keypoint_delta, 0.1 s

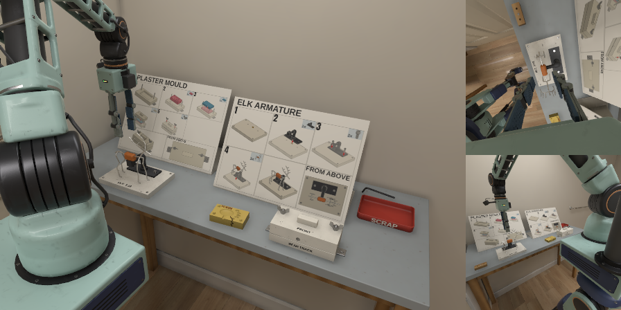R -318 432 962, 0 100 0, 44 0 90, 46. Camera 636, 1 48 88, 100 -2 0

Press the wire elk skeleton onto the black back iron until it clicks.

R489465480500501498500501498
